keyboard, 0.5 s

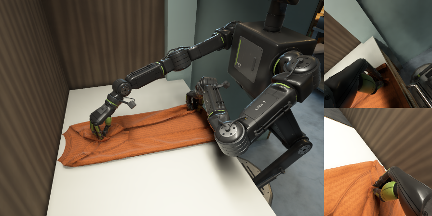R -263 635 672, -13 99 -11, -73 -17 -66, 0, tips 16 39 124, 22 51 126, 3 46 125, -13 47 121, -27 49 109. L 172 647 881, 0 100 0, 27 0 -96, 0, tips 15 -36 124, 21 -51 126, 8 -51 126, -13 -47 121, -28 -49 109. Base. Camera 800, -1 59 81, 100 1 0

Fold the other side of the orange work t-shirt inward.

L> d4 s9
